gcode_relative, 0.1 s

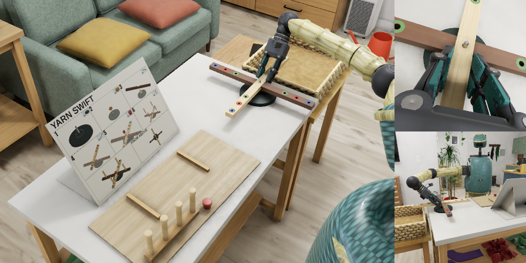R 892 -408 68, -26 64 -72, 93 37 -1, 31. Base. Camera -99 581 1051, 61 -41 -68, -55 -83 1

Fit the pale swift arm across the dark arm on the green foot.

G91 G1 X0.2 Y0.1 Z-1.0 A0.0 B0.0 C0.0 S19.6
